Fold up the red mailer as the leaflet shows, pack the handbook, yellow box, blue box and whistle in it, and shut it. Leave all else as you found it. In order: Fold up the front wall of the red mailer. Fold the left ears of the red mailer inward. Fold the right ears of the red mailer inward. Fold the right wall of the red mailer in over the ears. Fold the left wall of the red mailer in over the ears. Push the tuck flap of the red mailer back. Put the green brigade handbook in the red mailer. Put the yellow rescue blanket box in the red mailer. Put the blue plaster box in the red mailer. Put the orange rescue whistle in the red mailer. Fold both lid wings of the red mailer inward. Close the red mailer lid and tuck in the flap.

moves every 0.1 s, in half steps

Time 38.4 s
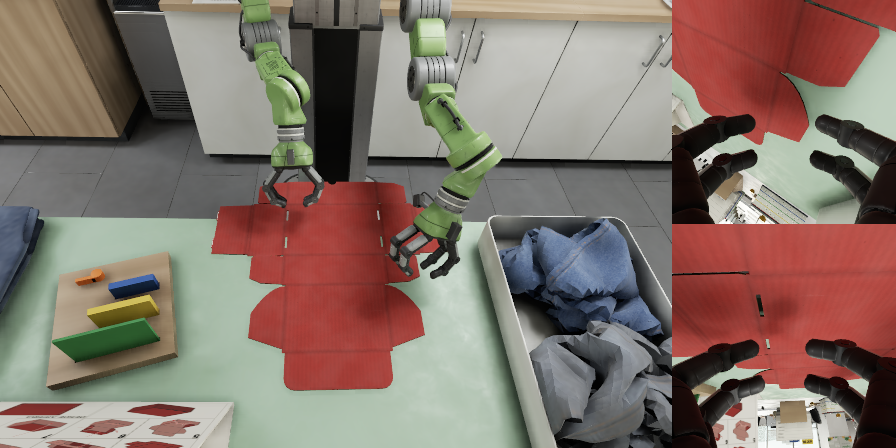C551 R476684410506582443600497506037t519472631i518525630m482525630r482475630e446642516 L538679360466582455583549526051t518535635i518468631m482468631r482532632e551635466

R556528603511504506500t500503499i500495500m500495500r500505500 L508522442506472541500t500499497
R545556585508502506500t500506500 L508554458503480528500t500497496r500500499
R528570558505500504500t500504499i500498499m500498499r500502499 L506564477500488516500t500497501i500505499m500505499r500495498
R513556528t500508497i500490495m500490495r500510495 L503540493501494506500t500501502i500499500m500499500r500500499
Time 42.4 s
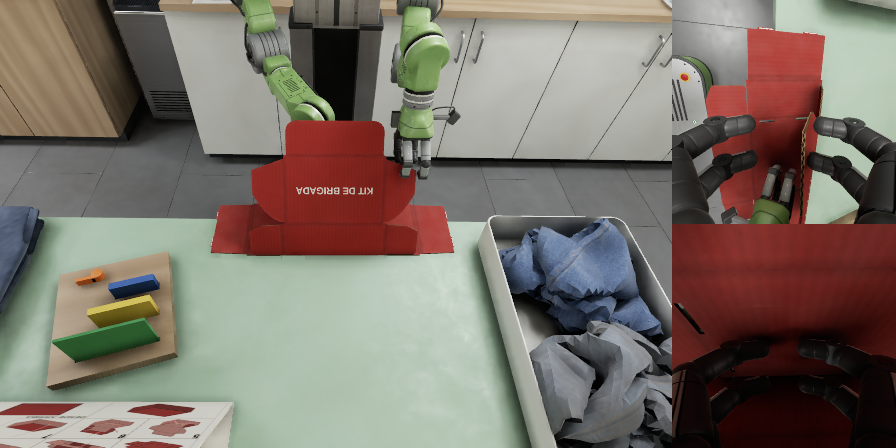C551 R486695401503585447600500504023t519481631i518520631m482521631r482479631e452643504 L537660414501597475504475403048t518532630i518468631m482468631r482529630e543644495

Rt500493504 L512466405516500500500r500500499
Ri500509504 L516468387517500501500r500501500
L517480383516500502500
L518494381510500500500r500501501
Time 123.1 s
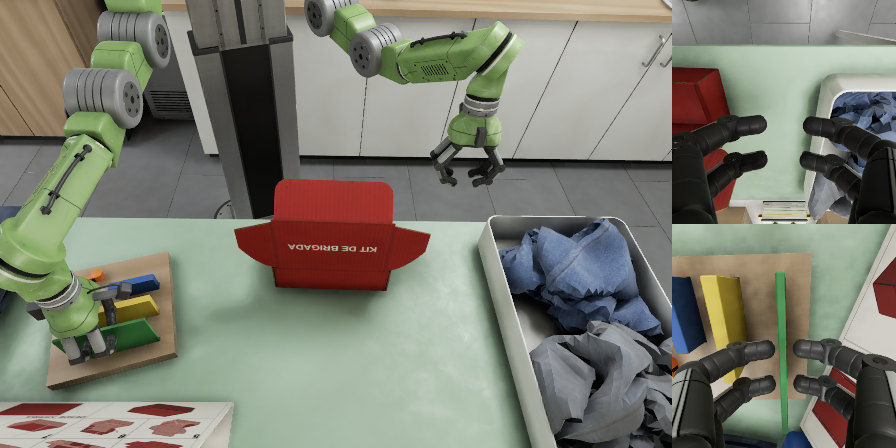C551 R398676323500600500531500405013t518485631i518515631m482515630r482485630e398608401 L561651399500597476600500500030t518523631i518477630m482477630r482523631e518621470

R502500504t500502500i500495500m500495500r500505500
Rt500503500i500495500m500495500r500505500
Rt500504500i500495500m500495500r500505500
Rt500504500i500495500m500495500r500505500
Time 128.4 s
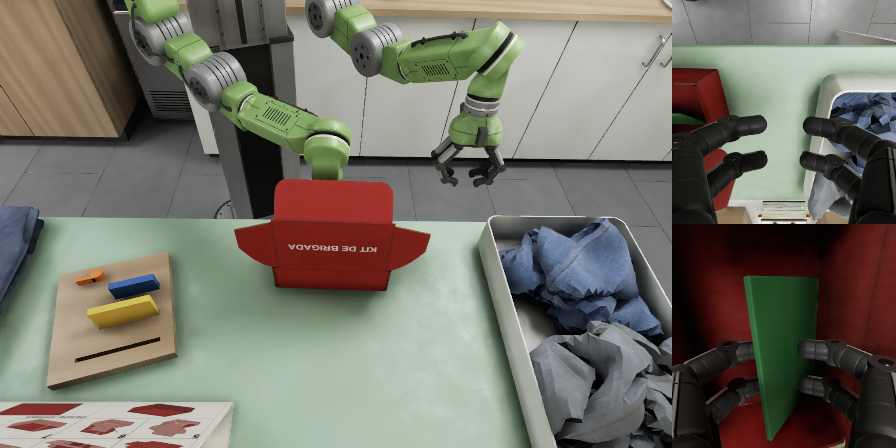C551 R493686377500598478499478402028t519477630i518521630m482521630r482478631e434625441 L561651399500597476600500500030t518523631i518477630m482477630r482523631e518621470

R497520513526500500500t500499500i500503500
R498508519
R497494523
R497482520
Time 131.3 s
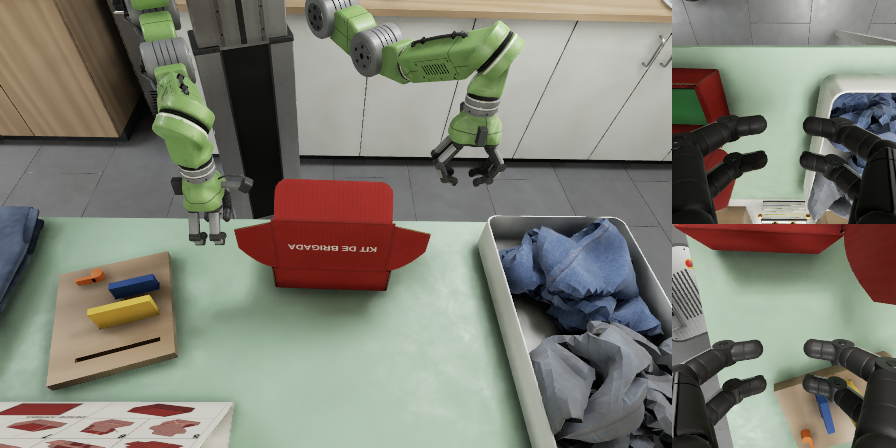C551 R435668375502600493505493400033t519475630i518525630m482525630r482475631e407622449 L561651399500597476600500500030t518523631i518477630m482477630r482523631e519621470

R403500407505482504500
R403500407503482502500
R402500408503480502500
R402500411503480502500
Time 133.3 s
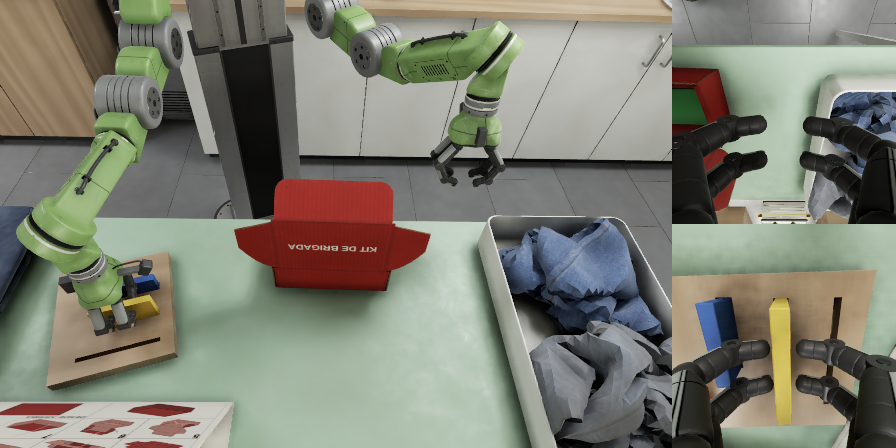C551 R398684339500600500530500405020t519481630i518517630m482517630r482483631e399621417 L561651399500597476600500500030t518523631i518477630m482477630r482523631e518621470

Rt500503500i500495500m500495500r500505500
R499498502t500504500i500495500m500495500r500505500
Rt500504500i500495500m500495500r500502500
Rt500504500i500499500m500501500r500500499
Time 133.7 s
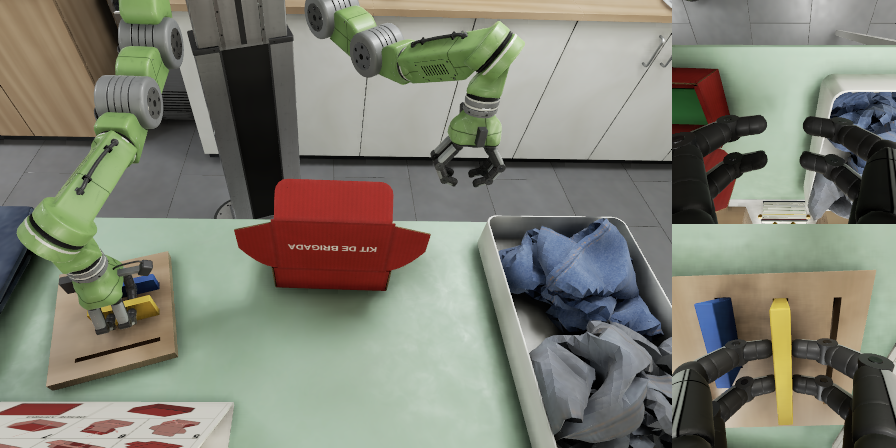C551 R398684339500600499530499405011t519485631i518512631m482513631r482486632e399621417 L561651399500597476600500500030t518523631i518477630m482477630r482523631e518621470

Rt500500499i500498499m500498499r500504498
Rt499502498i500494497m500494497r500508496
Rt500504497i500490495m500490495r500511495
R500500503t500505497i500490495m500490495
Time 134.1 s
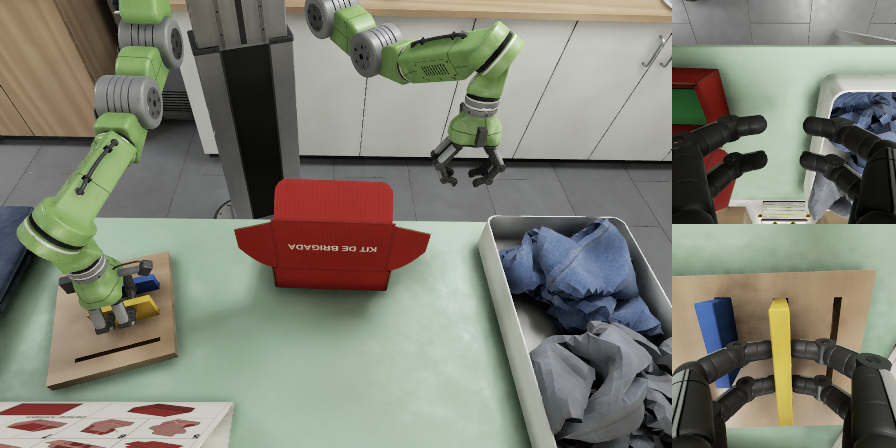C551 R398684339500600500530500405009t519486630i518511630m482512630r482487631e399622417 L561651399500597476600500500030t518523631i518477630m482477630r482523631e518621470

Ri500492495r500510495
R502498501
R502498501
hold
R500496503
R500480503
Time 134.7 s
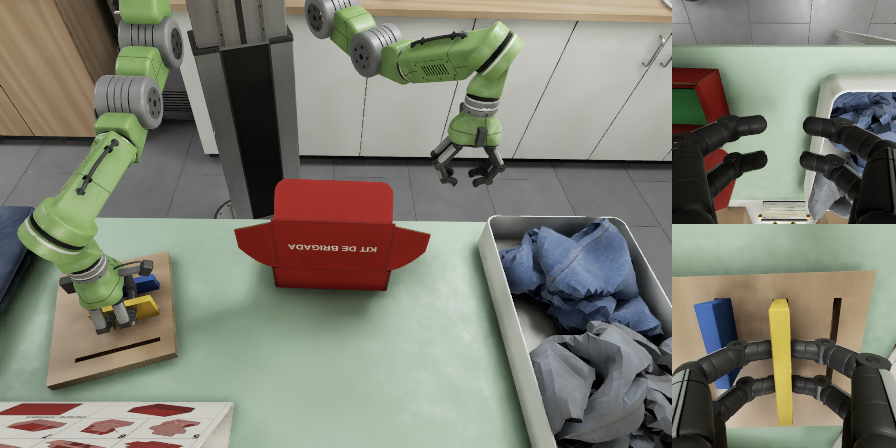C551 R399684339500600500530500405009t519486630i518511630m482512630r482487631e399621417 L561651399500597476600500500030t518523631i518477630m482477630r482523631e518621470

R500458503
R502420504
R508392512500502500500
R534400537497508500500
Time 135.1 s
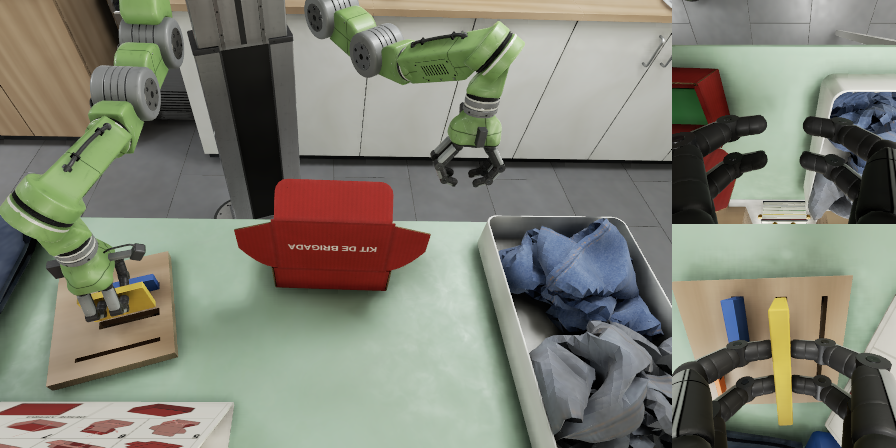C551 R399670339500600499530499405009t519486630i518511630m482512630r482487631e399615417 L561651399500597476600500500030t518523631i518477630m482477630r482523631e518621470

R562432567497514500500
R585466586496518499500
R594486591494522498500e527518581
R596498595494522498500
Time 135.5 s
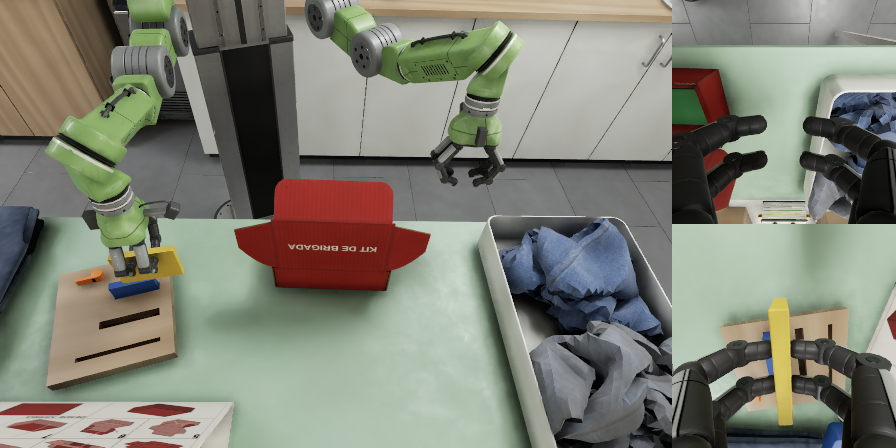C551 R415660355500600494518494402009t519486630i518511630m482512630r482487631e404615433 L561651399500597476600500500030t518523631i518477630m482477630r482523631e518621470

R593500598497520498500
R591500598495520496500
R592502597493518497500
R603504580486514499500
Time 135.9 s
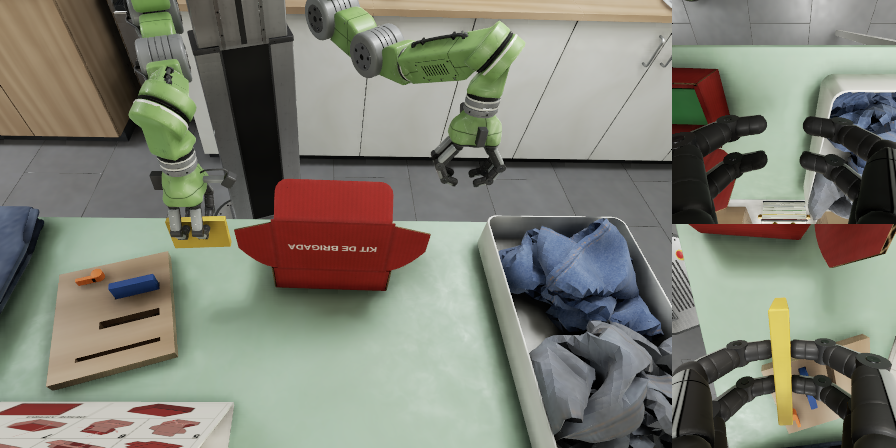C551 R434660374500599489504489401009t519486630i518511630m482512630r482487631e407620450 L561651399500597476600500500030t518523631i518477630m482477630r482523631e519621470

R614506556480510499500
R626508532473506499500
R630508514468502498500
R630510507468498498500
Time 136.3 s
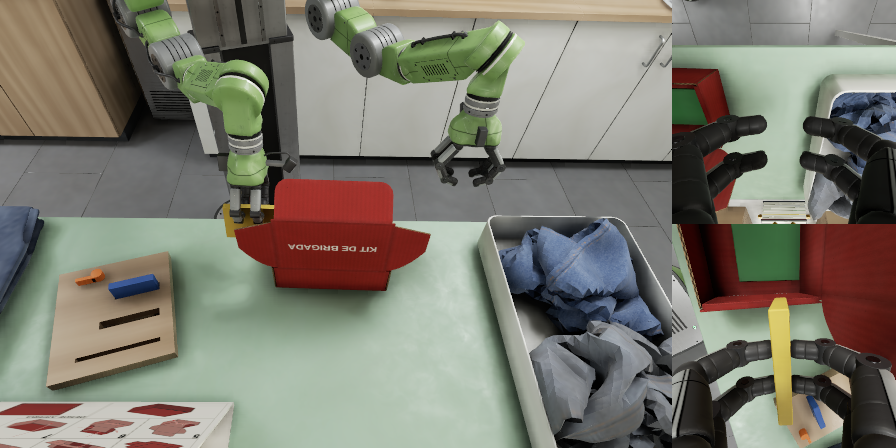C551 R460662381498595470499470405009t519486630i518511630m482512630r482487631e412624455 L561651399500597476600500500030t518523631i518477630m482477630r482523631e519621470

R630508504468498498500
R630508504466498498500
R622506505467500497500
R576504504478500498500
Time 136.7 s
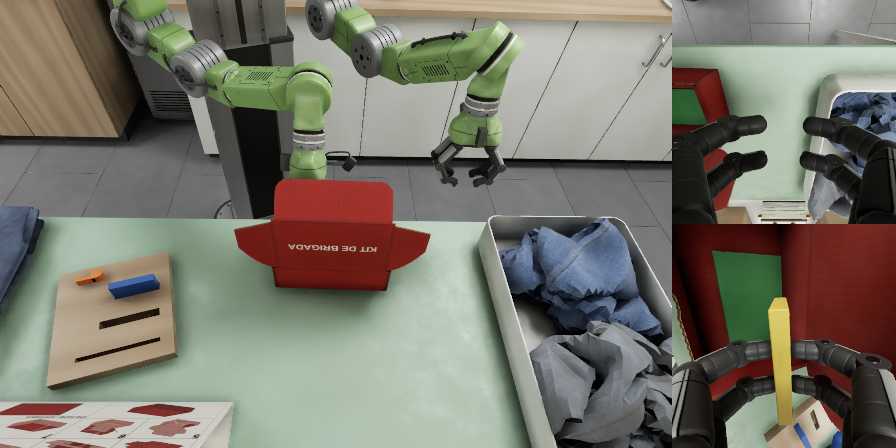C551 R487664380499586450499450414009t519486630i518511630m482512630r482487631e425626454 L561651399500597476600500500030t518523631i518477630m482477630r482523631e518621470

R529500502491498498500
hold
hold
hold
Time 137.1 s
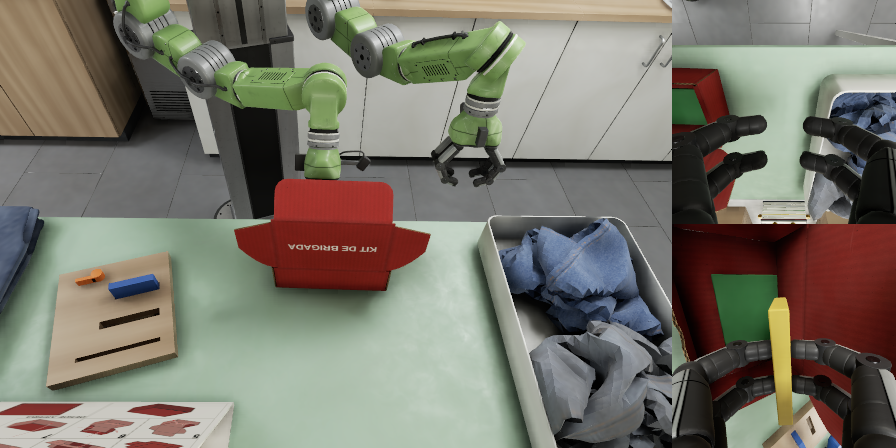C551 R490664381499584446499446416009t519486630i518511630m482512630r482487631e426627454 L561651399500597476600500500030t518523631i518477630m482477630r482523631e518621470

hold
R498498499
hold
hold
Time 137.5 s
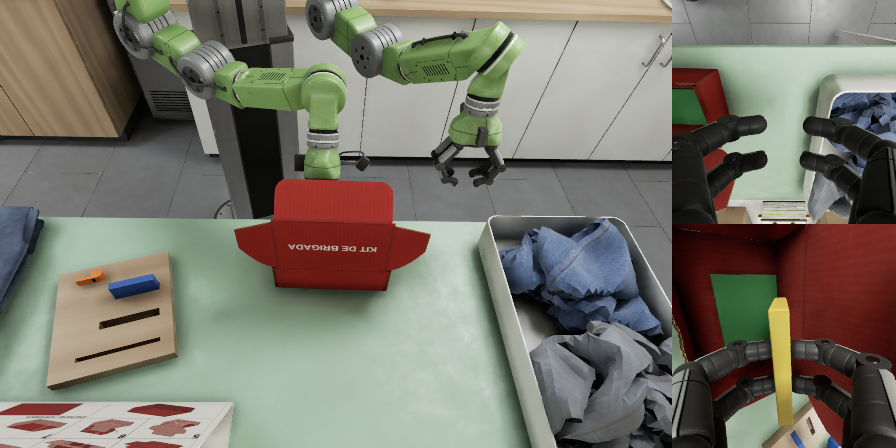C551 R491664380500584446499446416009t519486630i518511630m482512630r482487631e426627454 L562651399500597476600500500030t518523631i518477630m482477630r482523631e519621470

hold
R504530488493500499500e503500500
R513564477487500500500
R511586470490500500500
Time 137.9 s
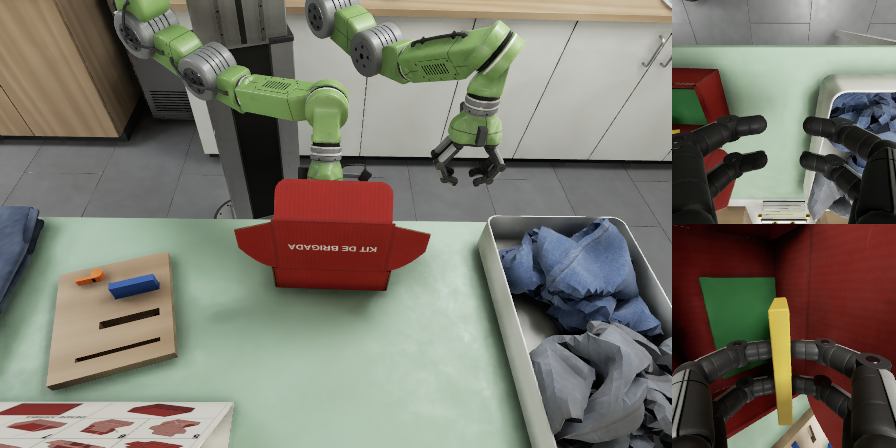C551 R492672377499582442499442418009t519486630i518511630m482512630r482487631e427627454 L561651399500597476600500500030t518523631i518477630m482477630r482523631e518621470

R504584470
R498564478
R497540488t500503498i500494497m500493496r500508496
R497518495503500500500t500501500i500498499m500497499r500503499
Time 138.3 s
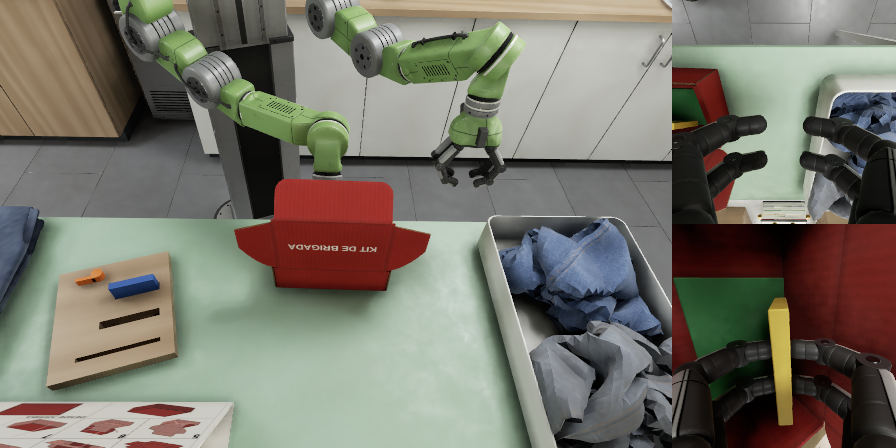C551 R493684372499581442499442419009t519486630i518511630m482512630r482487631e428631452 L562651399500597476600500500030t518523631i518477630m482477630r482523631e518621470

R496506499506500499500t500499500i500501500m500501500r500499500
R496504502511500499500t500499500i500501500m500501500r500499500
R498508503516500500500t500498500i500502500m500502500r500498500
R498510503520500501500t500498500i500502500m500502500r500498500
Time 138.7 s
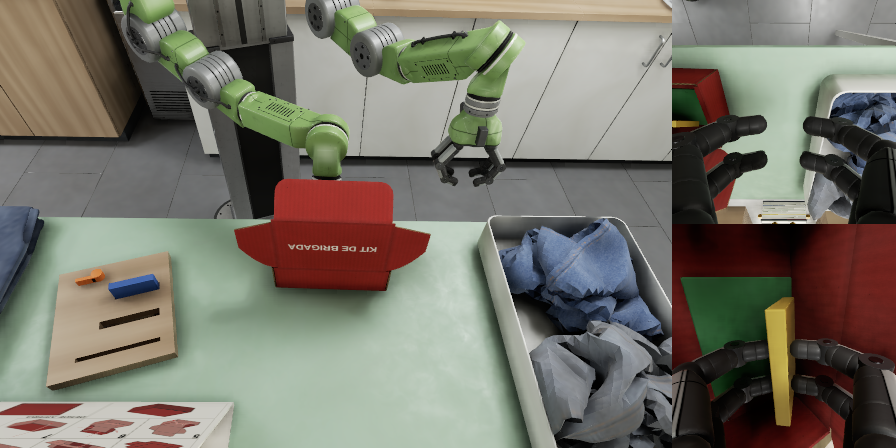C551 R493686373499586449499449414014t519483630i518513630m482514631r482484631e429630450 L561651399500597476600500500030t518523631i518477630m482477630r482523631e518621470

R498512503521500499500t500494500i500508500m500507500r500494500
R498512503524500499500t500489502i500512500m500512500r500489499
R498514503524500499500t500489501i500513500m500512500r500489499
R498516503524500499500t500494500
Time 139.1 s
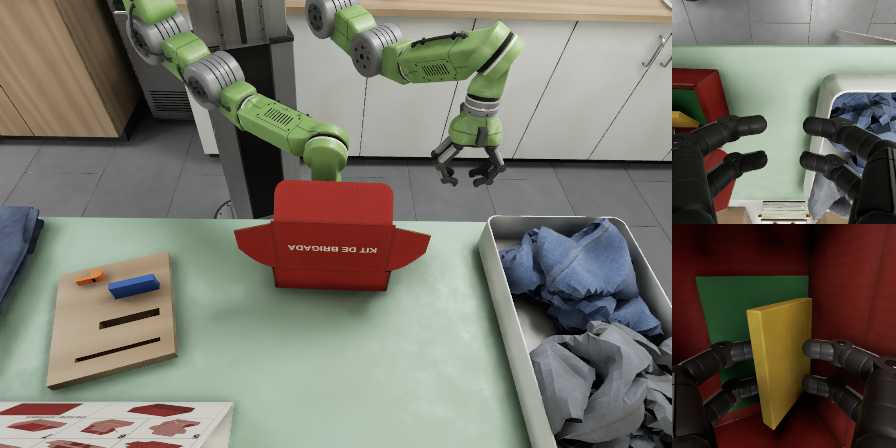C551 R493689374500593464499464407037t519472631i518525630m482525631r482474631e432627445 L561651399500597476600500500030t518523631i518477630m482477630r482523631e518621470

R496516505523500500500
R498508512i500503500r500499500
R499498520506500499500t500495502i500501500m500500499r500501500
R497486523t500503499i500495499m500496499r500505499
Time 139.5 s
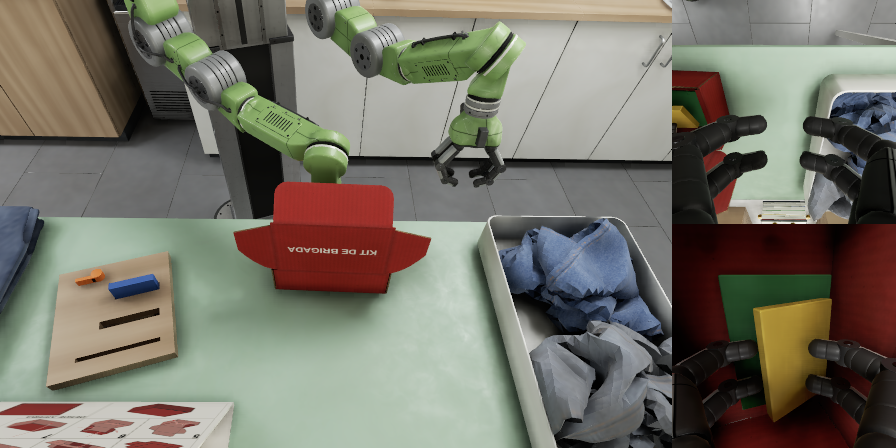C551 R493691377500596472499472404043t519469632i518528630m482527630r482472631e433625443 L562651399500597476600500500030t518523631i518477630m482477630r482523631e518621470

R498478519t500502499i500499500m500501500r500501500
R498484512r500499500
hold
R497500500r500498500
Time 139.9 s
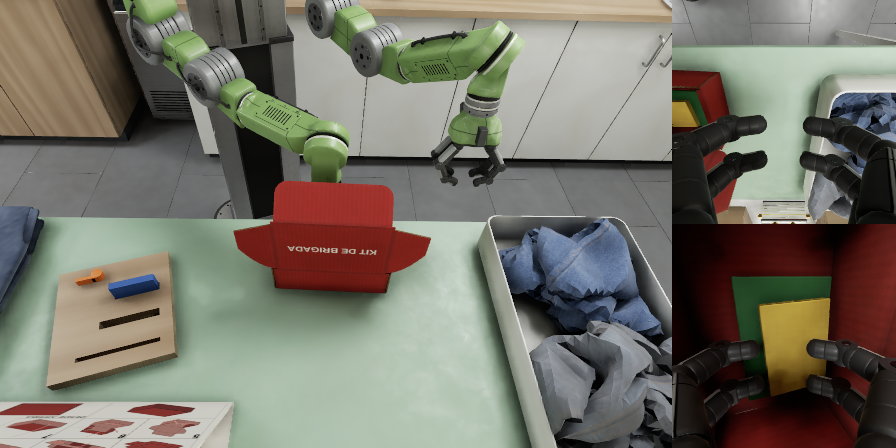C551 R493688378500596472499472404038t519472630i518527630m482528630r482473630e432625444 L561651399500597476600500500030t518523631i518477630m482477630r482523631e518621470

Rr500498500
R496494502
R496472502
R498446503
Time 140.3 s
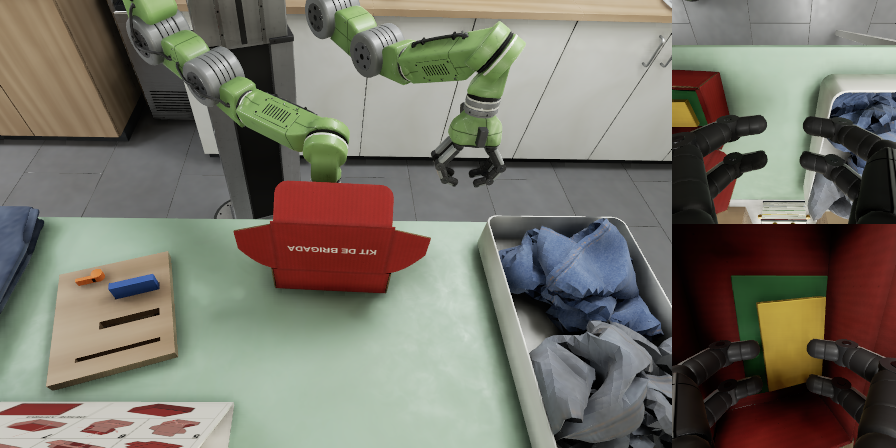C551 R493685378500596472499472404039t519472630i518527630m482528630r482472630e432624444 L562651399500597476600500500030t518523631i518477630m482477630r482523631e518621470

R494420508
R478408511502500501500t500502500i500498500m500497500r500503500
R433432510507500501500m500497499r500503499
R386470508513500500500t500504499i500494498m500494498r500506498e434506519
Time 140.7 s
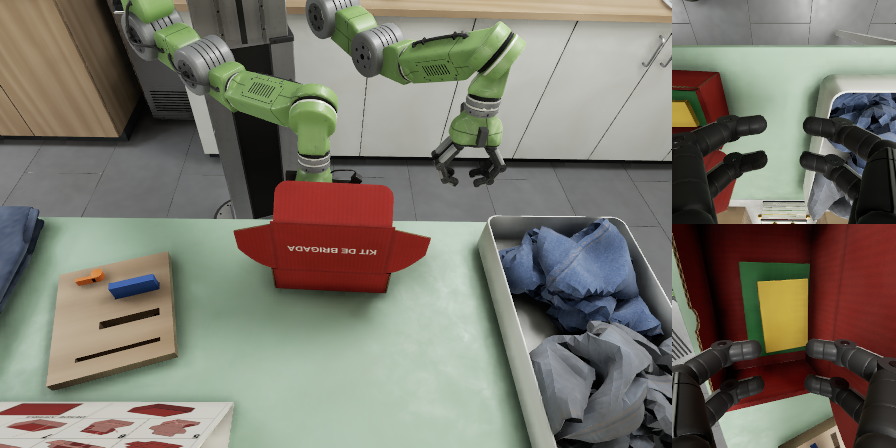C551 R484670380500597475499475403035t519474630i518526630m482526630r482474630e428619446 L562651399500597476600500500030t518523631i518477630m482477630r482523631e518621470

R357494509517500501500t500499500i500499500m500499500r500501500
R353496508517500501500t500502499i500497499m500497499r500503499
R355494505517498501500t500499500i500502501m500502501r500499501
R358496499516496502500t500500501r500499501
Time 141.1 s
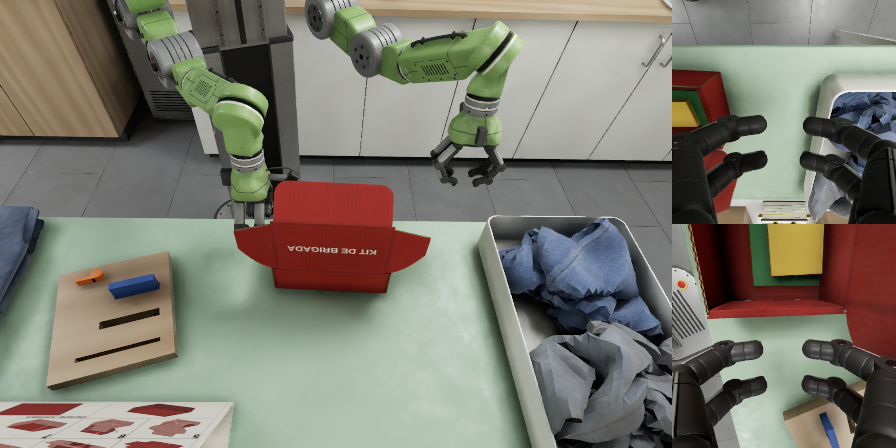C551 R454669382501599486500486401033t519475630i518524630m482524630r482476630e412621453 L561651399500597476600500500030t518523631i518477630m482477630r482523631e518621470

R365498474515490504500
R372500446515482504500m500501501
R382500423512476504500
R386500412510472503500
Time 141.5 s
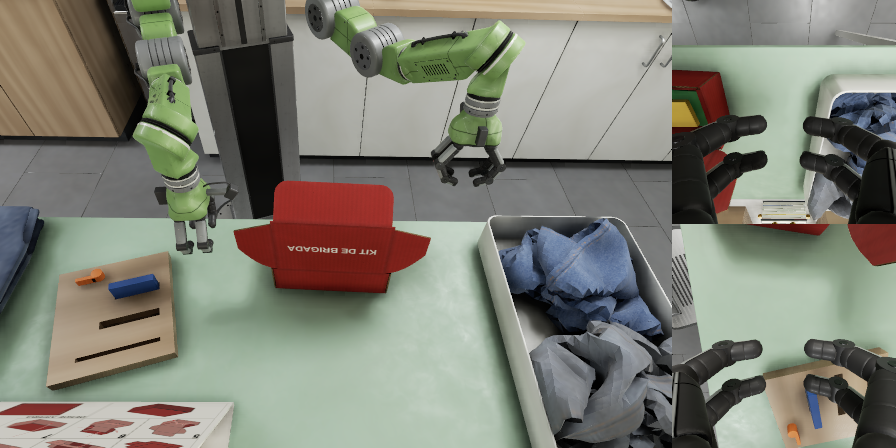C551 R429669370501600496514496401034t519475631i518525630m482526631r482475630e407620448 L561651399500597476600500500030t518523631i518477630m482477630r482523631e519621470

R385502416507472503500
R379504427506474502500
R373516444503482502500
R376524460500490503500
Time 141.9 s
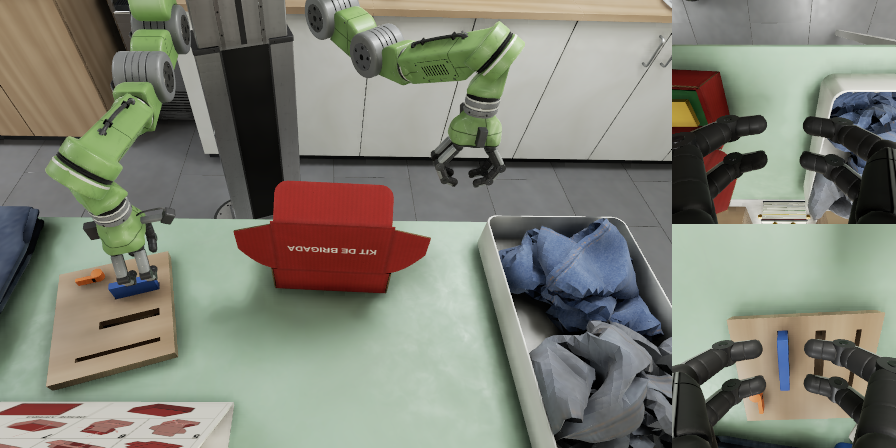C551 R404671356500600501529501404034t519475631i518525630m482526631r482475630e402619433 L561651399500597476600500500030t518523631i518477630m482477630r482523631e518621470

R418520481499496502500
R468506495
hold
R502498501
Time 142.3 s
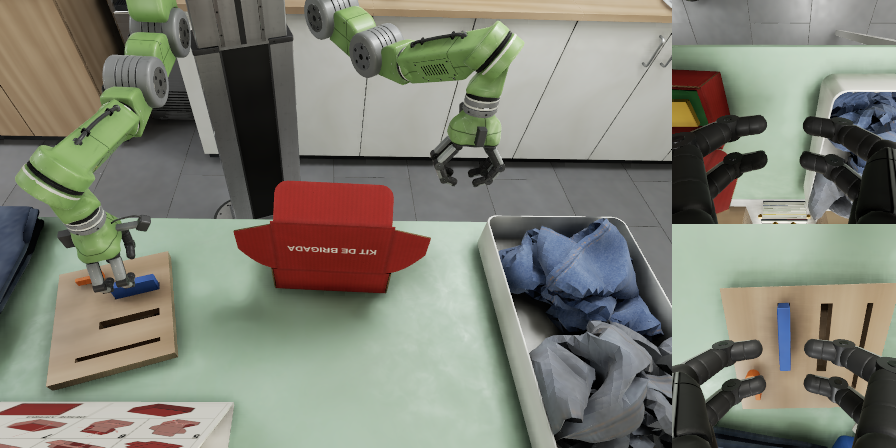C551 R397673355500600500530500405034t519475631i518525630m482526631r482475630e398620431 L561651399500597476600500500030t518523631i518477630m482477630r482523631e518621470

R502506501e501494498
R502538501
R502572501t500503500i500498501m500497500r500502501
R502578501t500506500i500495501m500495500r500505501
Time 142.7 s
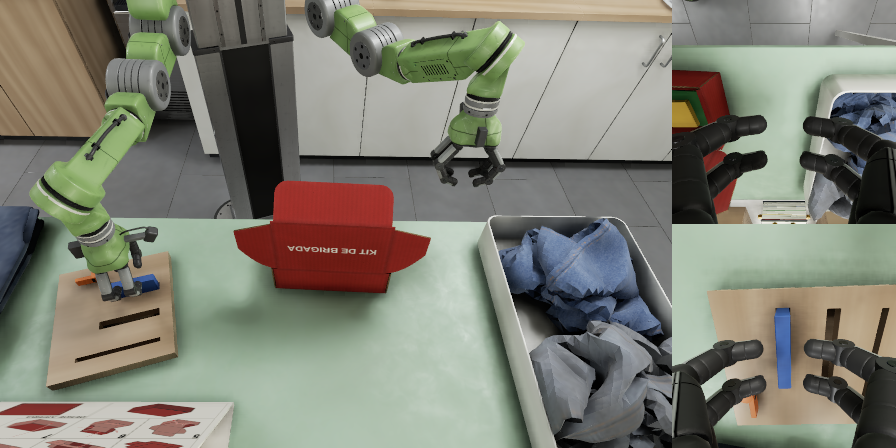C551 R397683354500600501530501405032t519476631i518524631m482524631r482476631e398622431 L561651399500597476600500500030t518523631i518477630m482477630r482523631e518621470

R500558500i500495500m500495500r500505500
R500530503497500500500i500495500m500495500r500506500
Rt500502500i500495500m500495500r500506500
Ri500495500m500495500r500505500
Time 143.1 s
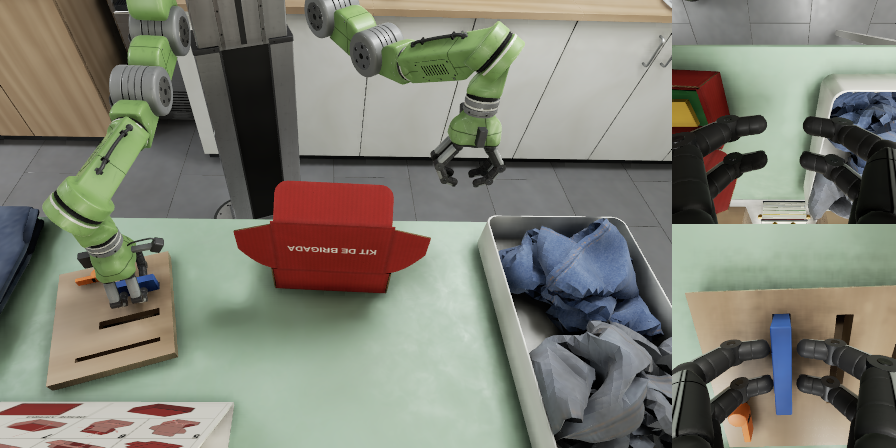C551 R397689354500600500530500405021t519481631i518518631m482518631r482483631e399625432 L561651399500597476600500500030t518523631i518477630m482477630r482523631e518621470

R499498502t500503500i500495500m500495500r500506500
Rt500503500i500495500m500495500r500506500
Rt500504500i500495500m500495500r500506500
Rt500504500i500497500m500499500r500500499
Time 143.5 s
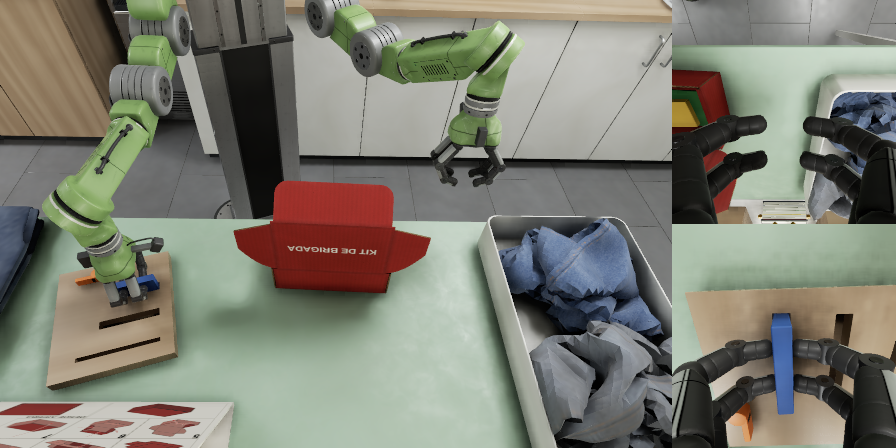C551 R397689354500600499530500405013t519484631i518514631m482514631r482486632e399625432 L561651399500597476600500500030t518523631i518477630m482477630r482523631e518621470

Rt500504500i500500499
Rt500501498i500496498m500496498r500505497
Rt500502497i500492496m500492496r500510496
Rt500504496i500488494m500489494r500512494
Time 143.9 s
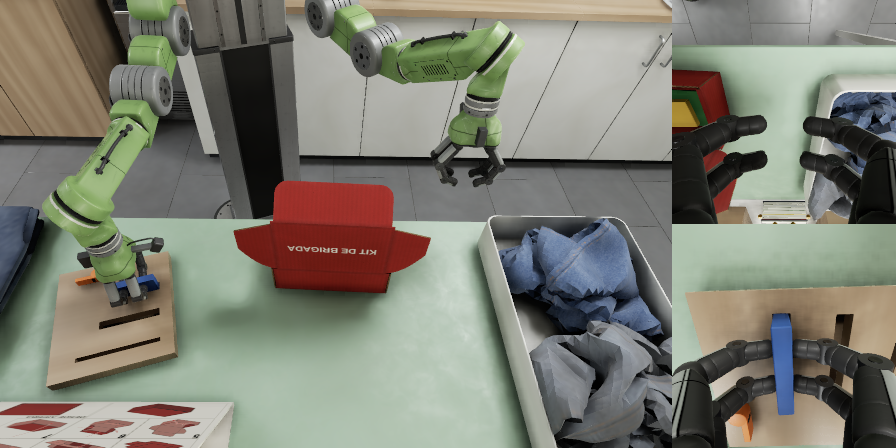C551 R397689354500600500530500405011t519485630i518512631m482513631r482487631e399626432 L561651399500597476600500500030t518523631i518477630m482477630r482523631e518621470

Rr500511495
R500498503i500491495
hold
hold
R500498503
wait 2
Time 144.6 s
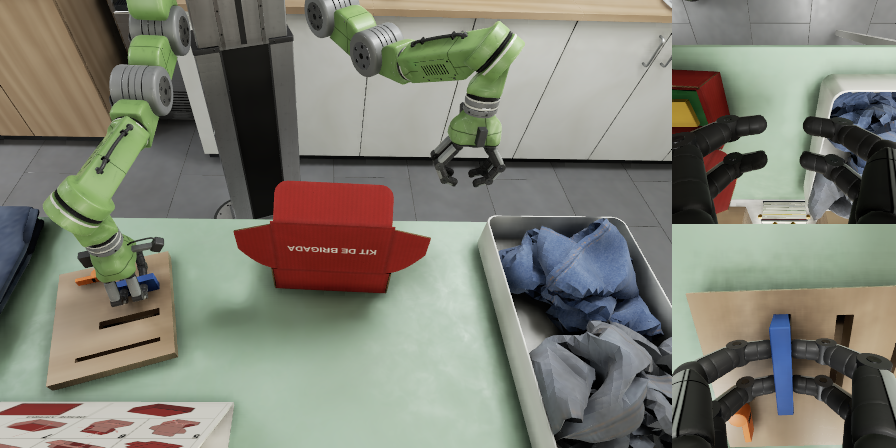C551 R397689354500600499530500405010t519486630i518512630m482513630r482487631e399626432 L561651399500597476600500500030t518523631i518477630m482477630r482523631e518621470

R500480503
R500456503
R503416502500502500500
R515388507500504500500
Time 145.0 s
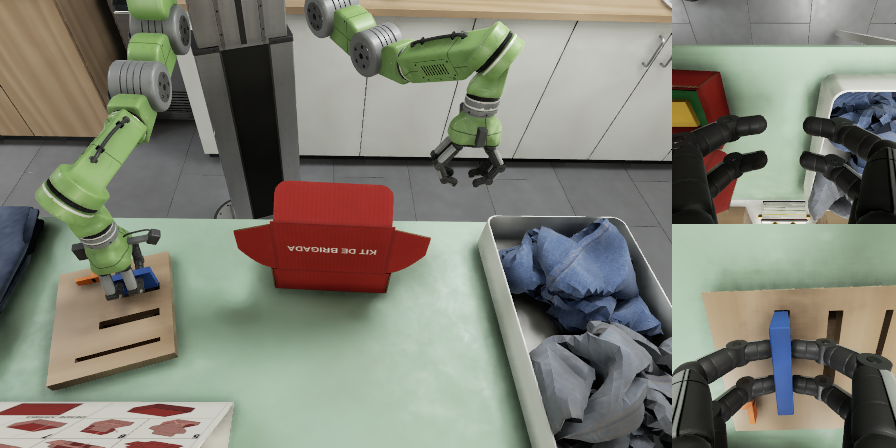C551 R398680355500600499530499405010t519486630i518512630m482513630r482487631e399622432 L561651399500597476600500500030t518523631i518477630m482477630r482523631e518621470

R553400517497512500500
R594436529494520498500e530488524 Le501498498
R619472547493526499500
R622490562493526499500
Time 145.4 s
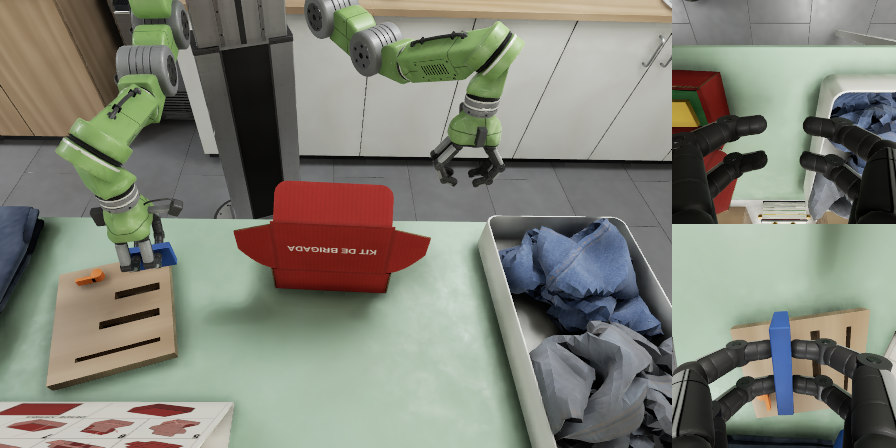C551 R414666360499600495518495402010t519486630i518512630m482513630r482487631e404618438 L561651399500597476600500500030t518523631i518477630m482477630r482523631e518621470

R617498578493526497500
R609502587490524497500
R609504585484520498500
R615504574478514498500
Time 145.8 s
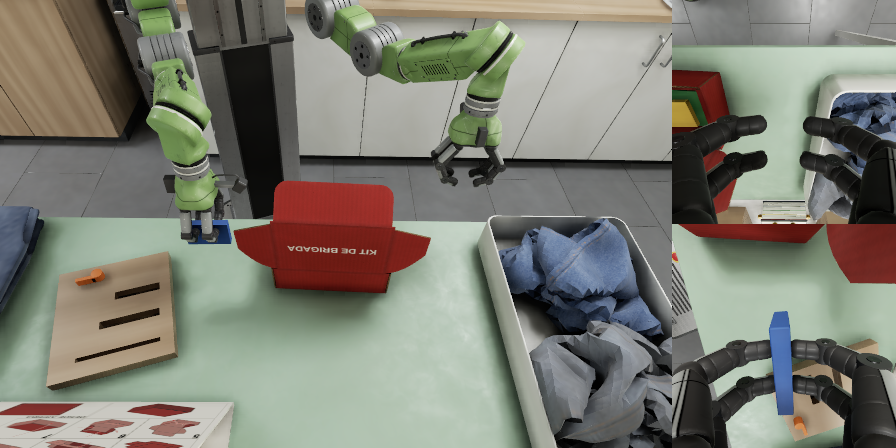C551 R438665375498599486501486401010t519486630i518512630m482513630r482487631e407620453 L561651399500597476600500500030t518523631i518477630m482477630r482523631e518621470

R626506547471508498500
R634508518466502498500
R638508503460500499500
R639510499460498499500
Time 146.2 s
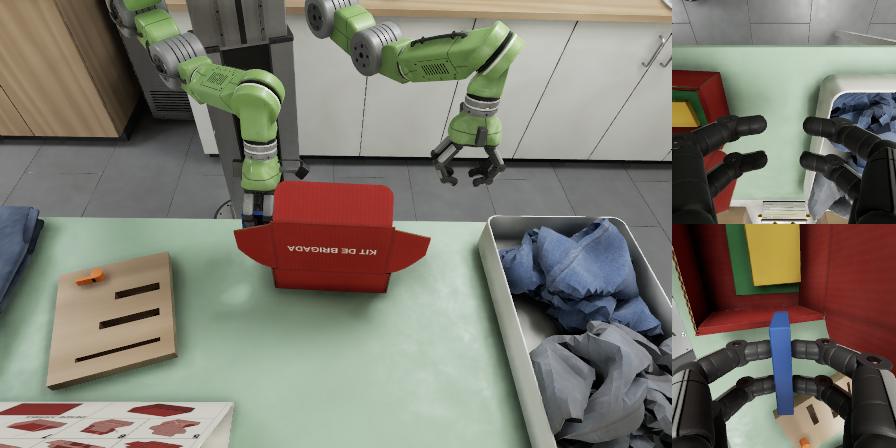C551 R465667380497593463498463407010t519486630i518512630m482513630r482487631e413624457 L561651399500597476600500500030t518523631i518477630m482477630r482523631e518621470

R639508499460498499500
R630506501460498499500
R583502502473498499500
R530500501
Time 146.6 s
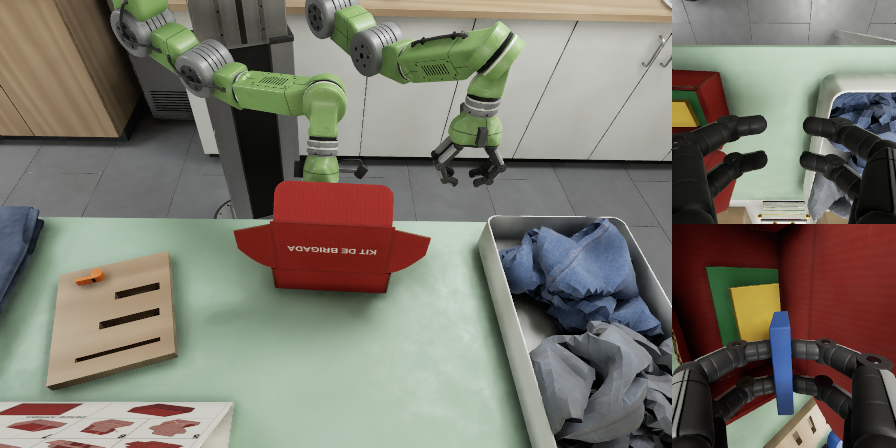C551 R490668380497581441499441419010t519486630i518512630m482513630r482487631e426627455 L562651399500597476600500500030t518523631i518477630m482477630r482523631e518621470

R500498500
hold
hold
hold
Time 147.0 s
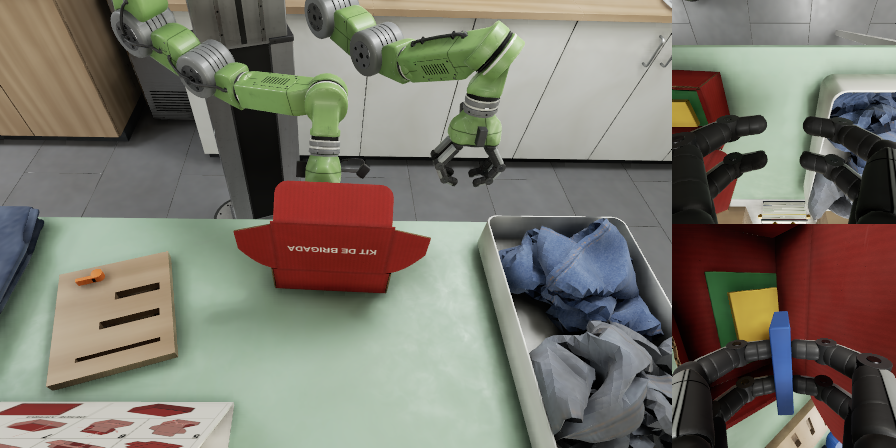C551 R491668379498581441498441419010t519486630i518512630m482513630r482487631e426627455 L561651399500597476600500500030t518523631i518477630m482477630r482523631e518621470

R498500499
hold
Re504546495
hold
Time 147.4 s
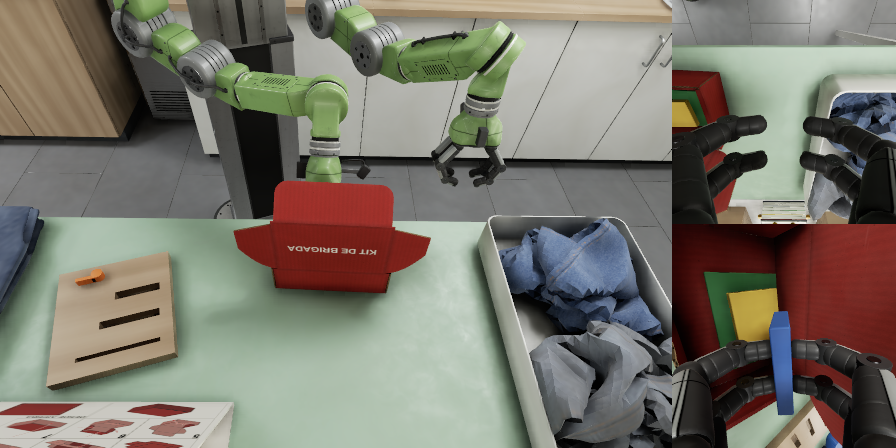C551 R491668379498581441499441419010t519486630i518512630m482513630r482487631e426627455 L562651399500597476600500500030t518523631i518477630m482477630r482523631e518621470

hold
R504516488494500498500e504498498
R513538474487500497500
R511564468488500498500
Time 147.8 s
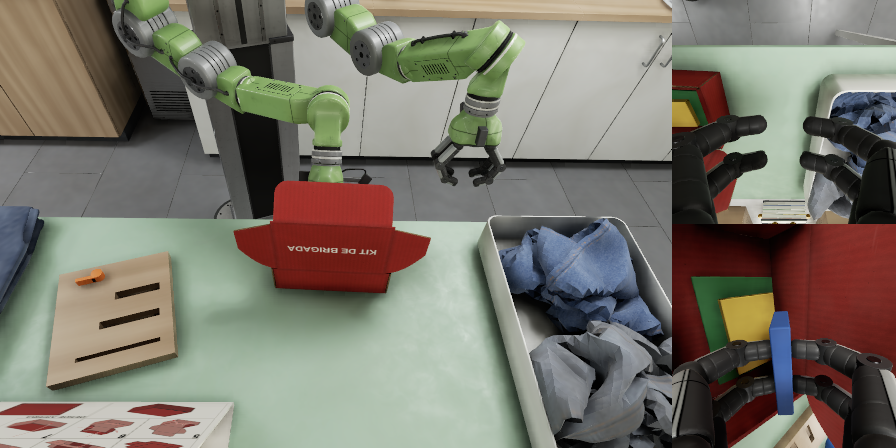C551 R492673375498577437498437423010t519486630i518512630m482513630r482487631e427627455 L561651399500597476600500500030t518523631i518477630m482477630r482523631e518620470

R504576470
R498564478
R496540486t500503498i500494497m500493496r500508496
R497516495501500498500t500501500i500498499m500497499r500503499
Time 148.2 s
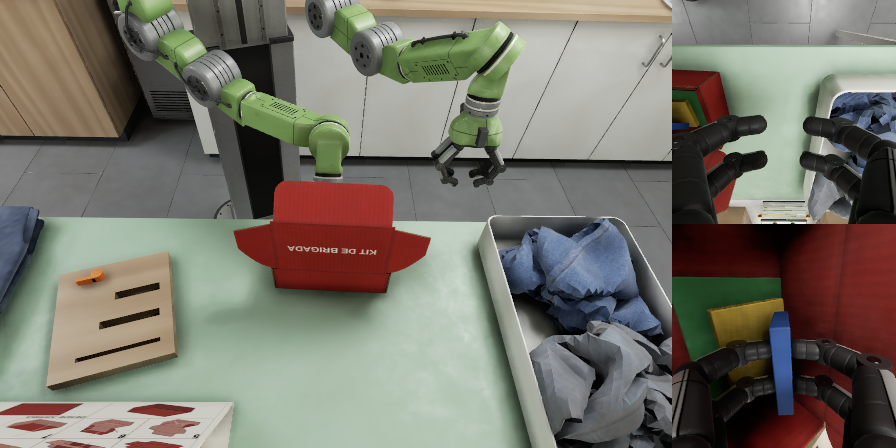C551 R493685371498577436498436423010t519485630i518512630m482513630r482487631e428631453 L562651399500597476600500500030t518523631i518477630m482477630r482523631e518620470

R497502498t500499500i500501500m500501500r500499500
R498500499504500498500t500499500i500501500m500501500r500499500
R497502500507500498500t500498500i500502500m500502500r500498500
R497502500508500499500t500498500i500502500m500502500r500498500
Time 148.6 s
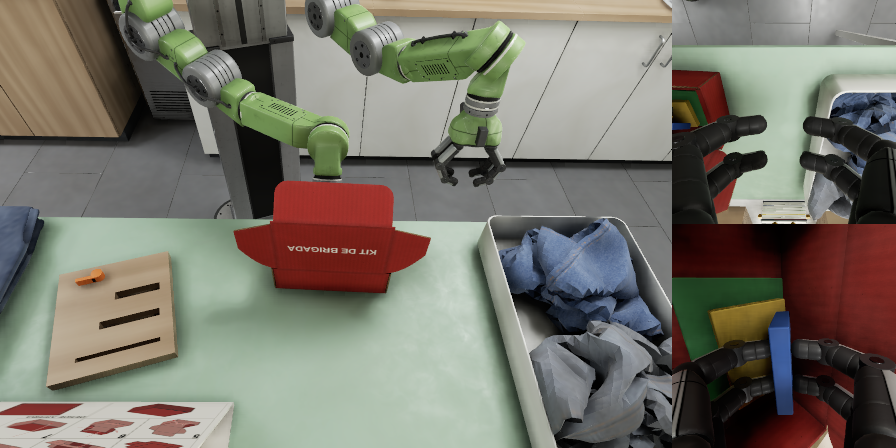C551 R493686371499579439497439421015t519483630i518514631m482515631r482485631e429630452 L561651399500597476600500500030t518523631i518477630m482477630r482523631e518620470

R497504500509500502500t500494500i500507500m500506500r500493500
R498504499510500500500t500490501i500512500m500511500r500489500
R497504500508500499500t500490500i500513500m500512500r500489499
R497506500508500499500
